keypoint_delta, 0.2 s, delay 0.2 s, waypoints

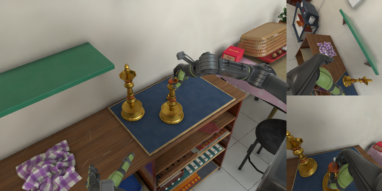R 91 621 775, -53 85 -2, -1 2 100, 21, tips 17 22 107, 17 70 108, 6 45 63, -10 42 56, -22 42 51. L -116 509 313, 6 24 97, 91 -41 4, 96, tips 15 12 123, 21 -106 124, 4 -106 125, -13 -107 122, -28 -104 102. Base. Camera 841, -4 66 75, 100 6 0

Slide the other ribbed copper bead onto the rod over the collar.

R499501499500499490500499514t499493500i499509499m500500507r500498506l500498505 L500500500501500501501499501 B500500500
